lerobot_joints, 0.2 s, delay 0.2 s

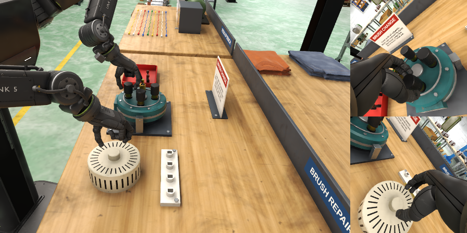R joints 116 56 -124 117 79 -39 31, 506 -173 999, 0 0 -100, 82 58 0, 46, tips 12 10 104, 20 68 105, 6 69 105, -9 33 56, -18 32 50. L joints 127 23 -128 126 75 -75 129, 452 102 1010, -2 -1 -100, -88 -48 2, 35, tips 13 -16 104, 20 -63 105, 6 -63 105, -9 -34 55, -18 -34 48. Torso joints 727. Base. Camera 731 -655 1435, -12 82 -56, 98 19 7
{"right_j1.pos": 116.4, "right_j2.pos": 56.2, "right_j3.pos": -124.3, "right_j4.pos": 116.8, "right_j5.pos": 79.3, "right_j6.pos": -39.4, "right_j7.pos": 30.7, "right_grip.pos": 56, "right_thumb_x.pos": 12.3, "right_thumb_y.pos": 10.4, "right_thumb_z.pos": 104.3, "right_index_x.pos": 20.3, "right_index_y.pos": 68.1, "right_index_z.pos": 105.3, "right_middle_x.pos": 5.7, "right_middle_y.pos": 68.9, "right_middle_z.pos": 104.7, "right_ring_x.pos": -8.5, "right_ring_y.pos": 33.4, "right_ring_z.pos": 55.6, "right_little_x.pos": -18.2, "right_little_y.pos": 32.4, "right_little_z.pos": 49.5, "left_j1.pos": 126.9, "left_j2.pos": 23.5, "left_j3.pos": -127.7, "left_j4.pos": 126.3, "left_j5.pos": 74.9, "left_j6.pos": -74.7, "left_j7.pos": 128.9, "left_grip.pos": 43, "left_thumb_x.pos": 12.8, "left_thumb_y.pos": -15.9, "left_thumb_z.pos": 104.3, "left_index_x.pos": 20.0, "left_index_y.pos": -63.2, "left_index_z.pos": 105.0, "left_middle_x.pos": 5.5, "left_middle_y.pos": -62.9, "left_middle_z.pos": 105.3, "left_ring_x.pos": -8.6, "left_ring_y.pos": -33.9, "left_ring_z.pos": 54.9, "left_little_x.pos": -18.3, "left_little_y.pos": -33.7, "left_little_z.pos": 47.7, "t1.pos": 727.2, "forward.pos": 0.0, "left.pos": 0.0, "turn_left.pos": 0.0}

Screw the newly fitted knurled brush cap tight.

{"right_j1.pos": 116.3, "right_j2.pos": 56.1, "right_j3.pos": -124.3, "right_j4.pos": 116.7, "right_j5.pos": 79.3, "right_j6.pos": -39.3, "right_j7.pos": 30.7, "right_grip.pos": 56, "right_thumb_x.pos": 12.3, "right_thumb_y.pos": 10.3, "right_thumb_z.pos": 104.3, "right_index_x.pos": 20.3, "right_index_y.pos": 68.3, "right_index_z.pos": 105.3, "right_middle_x.pos": 5.7, "right_middle_y.pos": 69.0, "right_middle_z.pos": 104.7, "right_ring_x.pos": -8.6, "right_ring_y.pos": 33.3, "right_ring_z.pos": 55.6, "right_little_x.pos": -18.0, "right_little_y.pos": 32.4, "right_little_z.pos": 49.3, "left_j1.pos": 131.4, "left_j2.pos": 2.2, "left_j3.pos": -138.2, "left_j4.pos": 103.7, "left_j5.pos": 117.6, "left_j6.pos": -80.8, "left_j7.pos": 158.8, "left_grip.pos": 32, "left_thumb_x.pos": 12.8, "left_thumb_y.pos": -19.9, "left_thumb_z.pos": 104.3, "left_index_x.pos": 20.0, "left_index_y.pos": -59.2, "left_index_z.pos": 105.0, "left_middle_x.pos": 5.5, "left_middle_y.pos": -57.9, "left_middle_z.pos": 105.3, "left_ring_x.pos": -8.6, "left_ring_y.pos": -33.9, "left_ring_z.pos": 55.2, "left_little_x.pos": -17.8, "left_little_y.pos": -33.2, "left_little_z.pos": 49.2, "t1.pos": 727.5, "forward.pos": -0.1, "left.pos": 0.0, "turn_left.pos": 0.0}
